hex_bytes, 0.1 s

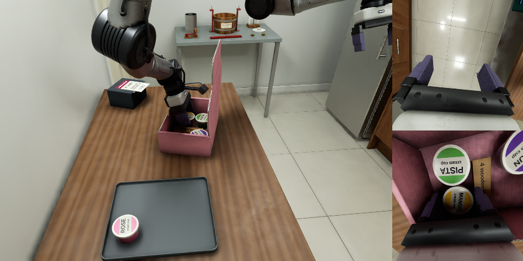R -40 513 814, 32 95 -6, -18 0 -98, 66. L 539 261 810, 18 89 -41, -98 15 -10, 94. Base. Camera 1401, -1 58 82, 100 1 0

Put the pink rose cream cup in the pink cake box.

84F80071B8008008004D4800800800800800800000800800800
